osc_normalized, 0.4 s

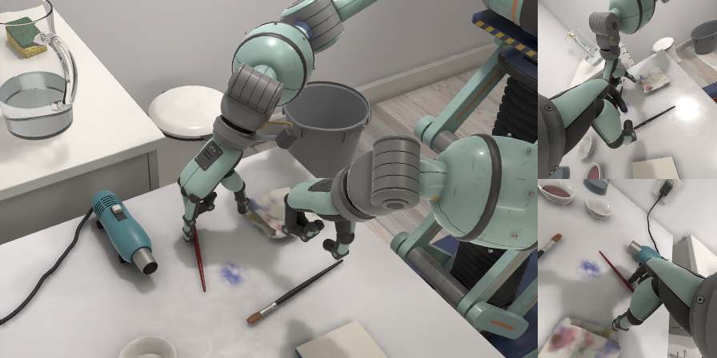R 686 -61 25, -16 1 -99, 99 -2 -16, 55, tips 15 1 124, 15 97 126, 6 44 75, -10 40 66. L 645 135 119, 1 0 -100, -18 98 0, 8, tips 17 -30 107, 18 -64 108, 6 -43 74, -10 -40 66. Camera 1090 647 786, -44 -63 -64, -84 54 5

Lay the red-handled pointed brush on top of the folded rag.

[0.083, 0.013, -0.001, -0.014, -0.072, -0.142, 0.33, 0.007, 0.082, -0.100, 0.001, -0.085, -0.088, 0.000, 0.000, 0.000, 0.000, 0.000, 0.000, 0.000, 0.000, 0.000, 0.000, 0.000, 0.000, 0.82, 0.000, 0.000, 0.000, 0.000, 0.000, 0.000, 0.000, 0.000, 0.000, 0.000, 0.000, 0.000]
